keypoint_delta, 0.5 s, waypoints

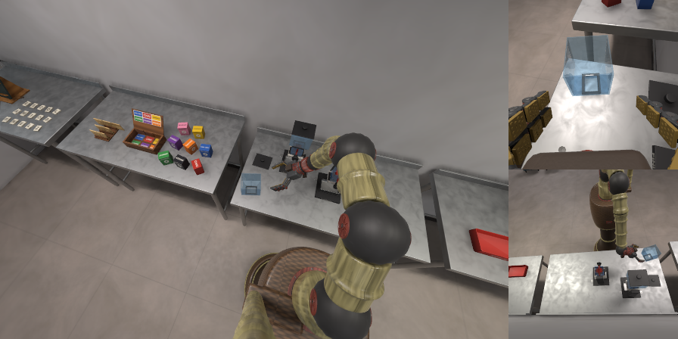R 110 987 491, -70 71 3, 4 1 100, 128. Base. Camera 1930, 0 87 49, 100 0 0

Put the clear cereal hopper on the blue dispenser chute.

R494508500499500502500498502 B500500500
